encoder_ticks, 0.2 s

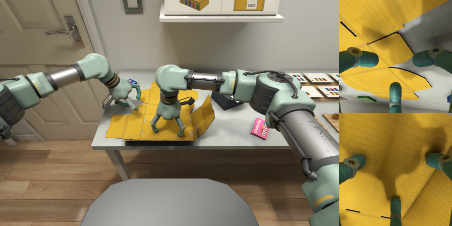R joints 84 11 -93 86 117 -103 -62, 500 3 17, -1 0 -100, -98 18 1, 90, tips 0 -53 147, 47 27 147, -45 26 147. L joints 82 36 -90 77 117 -74 -33, 617 158 35, 17 -37 -91, 8 93 -36, 50, tips 0 33 134, 28 -16 134, -28 -16 134. Torso joints 275. Base. Head 0 47. Camera 100 0 531, 68 0 -73, 0 -100 0
2998,2176,995,3024,3378,871,1341,90,0,-53,147,47,27,147,-45,26,147,2985,2456,1029,2925,3374,1201,1669,50,0,33,134,28,-16,134,-28,-16,134,275,0,0,2048,2048,2583

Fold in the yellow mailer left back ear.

2969,2177,988,3027,3334,891,1340,90,0,-52,147,42,26,149,-49,26,148,2976,2449,1031,2912,3370,1207,1659,50,0,33,134,28,-16,134,-28,-16,134,275,0,0,2048,2047,2583
